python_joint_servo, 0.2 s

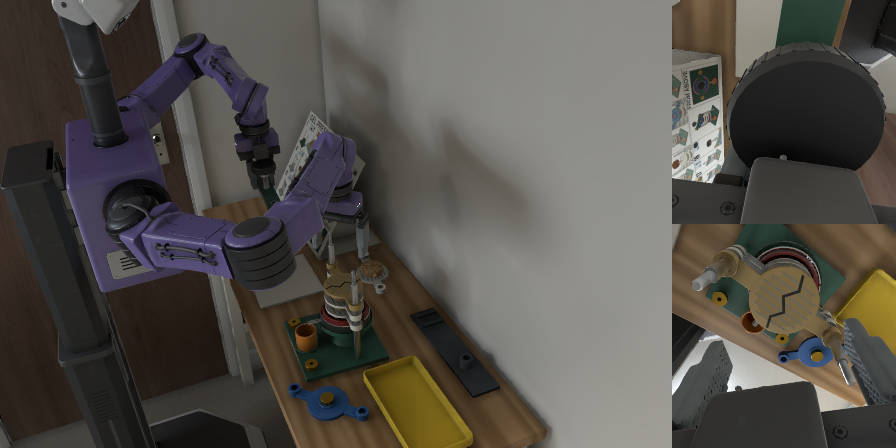R joints 111 61 76 118 -45 -108 46, 442 -225 262, 1 0 -100, 70 -72 0, 94. L joints 118 35 81 123 -36 -102 24, 356 58 301, 0 0 -100, -100 4 0, 31. Torso joints 763. Base. Camera 94 -1236 974, 27 81 -52, 93 -36 -6
right.servo_j([1.929, 1.064, 1.331, 2.058, -0.785, -1.882, 0.801])
right.gripper.move(0.094)
left.servo_j([2.051, 0.611, 1.416, 2.141, -0.623, -1.777, 0.418])
left.gripper.move(0.031)
torso.move(0.763)
base.move(0.000, 0.000, 0.000)

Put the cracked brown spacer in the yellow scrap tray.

right.servo_j([1.920, 1.066, 1.325, 2.063, -0.801, -1.871, 0.798])
left.servo_j([2.052, 0.615, 1.419, 2.144, -0.623, -1.775, 0.417])
left.gripper.move(0.023)
